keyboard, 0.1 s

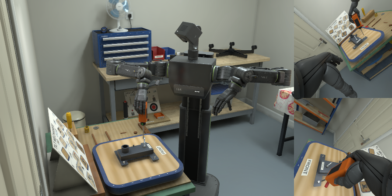R -26 605 1354, 0 100 0, -16 0 -99, 35, tips 13 14 105, 18 61 105, 4 61 105, -10 61 102, -23 55 91. L 365 560 1247, 0 100 0, 92 0 38, 81, tips 13 10 103, 18 -89 104, 3 -90 105, -11 -90 102, -24 -88 86. Base. Camera 890, 0 36 93, 100 1 0

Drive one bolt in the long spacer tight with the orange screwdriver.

R> w1 x15
